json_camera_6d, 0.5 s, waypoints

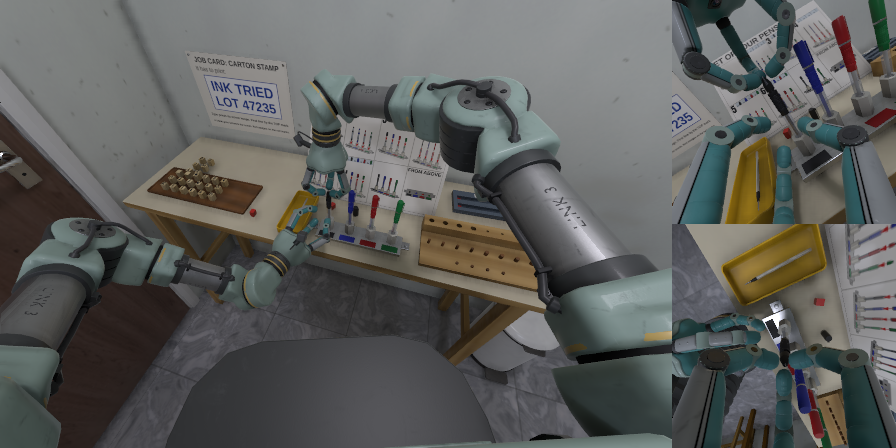R -20 -79 670, 0 66 75, 94 -26 22, 14, tips 0 -15 132, 13 7 132, -13 7 132. L -48 -14 692, 53 -64 56, 85 39 -35, 36, tips 0 26 147, 22 -13 147, -22 -13 147. Base. Camera 593, 0 -66 -75
{"right": {"position": [-0.020, -0.079, 0.670], "rotation": [-0.340, -0.707, 0.620, 0.940, -0.257, 0.224], "gripper": 0.014, "thumb": [0.000, -0.015, 0.132], "index": [0.013, 0.007, 0.132], "middle": [-0.013, 0.007, 0.132]}, "left": {"position": [-0.048, -0.014, 0.692], "rotation": [-0.004, -0.662, -0.749, 0.850, 0.392, -0.351], "gripper": 0.036, "thumb": [0.000, 0.026, 0.147], "index": [0.022, -0.013, 0.147], "middle": [-0.022, -0.013, 0.147]}, "base": [0.000, 0.000, 0.000]}

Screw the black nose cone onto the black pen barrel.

{"right": {"position": [-0.019, -0.072, 0.678], "rotation": [-0.934, -0.266, 0.238, 0.357, -0.697, 0.621], "gripper": 0.014, "thumb": [0.000, -0.014, 0.132], "index": [0.014, 0.007, 0.132], "middle": [-0.012, 0.008, 0.132]}, "left": {"position": [-0.048, -0.014, 0.692], "rotation": [-0.004, -0.663, -0.749, 0.850, 0.392, -0.351], "gripper": 0.036, "thumb": [0.000, 0.025, 0.147], "index": [0.022, -0.013, 0.147], "middle": [-0.022, -0.013, 0.147]}, "base": [0.000, 0.000, 0.000]}
